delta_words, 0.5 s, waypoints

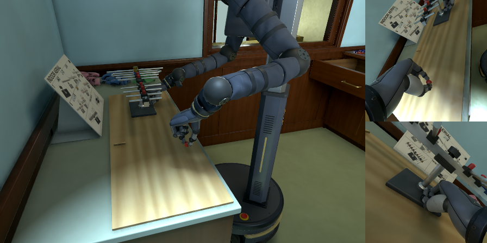R -178 508 1151, -34 93 -12, -90 -36 -25, 0, tips 34 67 98, 20 42 63, 5 40 64, -10 37 58, -22 37 54. L 9 412 653, 0 100 0, 83 0 -56, 2, tips 15 -34 124, 16 -57 125, 6 -44 65, -10 -41 57, -22 -41 51. Base. Camera 1298, 0 46 89, 100 1 0

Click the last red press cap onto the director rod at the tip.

R right 2 down 15 away 4 tipaway 1 tipright 1t498491508i500499501m500500500r500500500l500500501 L left 66 up 38 away 98 tipaway 0 close 2t501489497i502510496m500499498r499498499l500499500 B500500500
